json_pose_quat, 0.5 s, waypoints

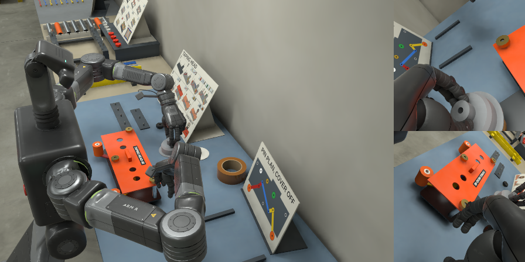R 296 -102 183, 0 0 -100, -16 99 0, 44, tips 15 17 124, 24 76 125, 6 76 125, -10 40 66, -22 39 59. L 411 170 164, -3 -2 -100, -8 100 -2, 21, tips 15 -27 124, 24 -63 126, 6 -62 125, -10 -43 56, -22 -42 51. Base. Camera 11 -1030 1063, 32 76 -56, 92 -39 1
{"right": {"position": [0.296, -0.102, 0.183], "rotation": [0.001, 0.083, -0.997, 0.000], "gripper": 0.044, "thumb": [0.015, 0.017, 0.124], "index": [0.024, 0.076, 0.125], "middle": [0.006, 0.076, 0.125], "ring": [-0.010, 0.040, 0.066], "little": [-0.022, 0.039, 0.059]}, "left": {"position": [0.411, 0.170, 0.164], "rotation": [0.016, 0.041, -0.999, 0.011], "gripper": 0.021, "thumb": [0.015, -0.027, 0.124], "index": [0.024, -0.063, 0.126], "middle": [0.006, -0.062, 0.125], "ring": [-0.010, -0.043, 0.056], "little": [-0.022, -0.042, 0.051]}, "base": [0.000, 0.000, 0.000]}

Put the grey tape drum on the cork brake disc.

{"right": {"position": [0.295, -0.102, 0.183], "rotation": [0.000, 0.083, -0.997, 0.001], "gripper": 0.043, "middle": [0.006, 0.075, 0.125], "ring": [-0.010, 0.041, 0.066], "little": [-0.021, 0.040, 0.060]}, "left": {"position": [0.411, 0.170, 0.156], "gripper": 0.007, "thumb": [0.019, -0.051, 0.116], "index": [0.021, -0.047, 0.120], "middle": [0.005, -0.053, 0.121], "ring": [-0.011, -0.042, 0.056]}}
